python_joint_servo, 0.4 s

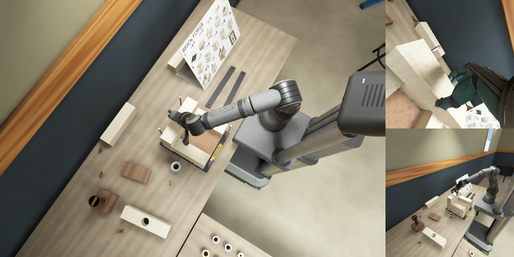R joints -69 17 -24 101 -37 52 65, 426 268 225, -1 -23 -97, 100 -2 0, 51, tips 12 6 105, 18 69 105, 3 70 105. Torso joints 580. Base. Camera 208 520 1243, 14 -23 -96, -86 -51 0
arm.servo_j([-1.209, 0.304, -0.411, 1.763, -0.645, 0.900, 1.131])
arm.gripper.move(0.051)
arm.move_thumb(0.012, 0.006, 0.105)
arm.move_index(0.018, 0.069, 0.105)
arm.move_middle(0.003, 0.070, 0.105)
torso.move(0.580)
base.move(0.000, 0.000, 0.000)

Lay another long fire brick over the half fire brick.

arm.servo_j([-1.202, 0.308, -0.411, 1.773, -0.646, 0.878, 1.129])
arm.gripper.move(0.036)
arm.move_thumb(0.015, 0.038, 0.099)
arm.move_index(0.018, 0.048, 0.101)
arm.move_middle(0.003, 0.058, 0.103)
